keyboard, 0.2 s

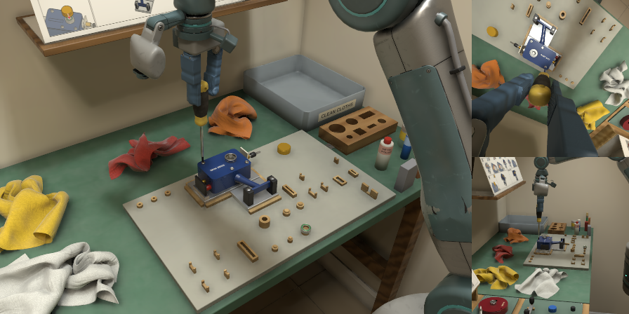R -79 436 774, -3 100 1, -66 -2 -75, 31. Base. Camera 695, 0 60 80, 100 0 0

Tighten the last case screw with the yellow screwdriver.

> d7 f1 s1 q23 x10
